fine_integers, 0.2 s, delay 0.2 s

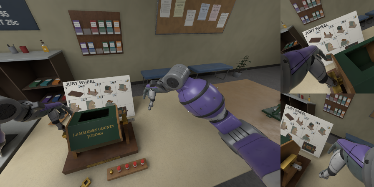R 530 -155 1021, 0 26 -97, 100 2 0, 48, tips 15 4 125, 15 91 125, 6 44 74, -10 41 66. L 528 228 991, -3 -27 -96, -100 0 3, 54, tips 19 2 124, 15 -90 125, 6 -43 74, -10 -41 66. Base. Head -15 35. Camera 163 -23 1349, 79 -21 -57, -25 -97 0
53047,-15500,102100,-20545,-21052,-2775,4816,1513,405,12481,1510,9072,12542,623,4370,7400,-1016,4054,6590,52839,22778,99096,20681,-20595,2479,5409,1914,219,12384,1520,-9041,12525,630,-4339,7411,-1003,-4057,6585,0,0,0,-2552,6123

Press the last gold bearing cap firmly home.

53221,-15445,102132,-20546,-21053,-2765,4797,1529,382,12478,1504,9064,12544,625,4371,7410,-1015,4063,6538,52812,22671,100251,20787,-20854,2733,3608,1469,-1300,12385,1521,-8306,12525,632,-4340,7421,-1005,-4056,6594,-2,-4,0,-2552,6123
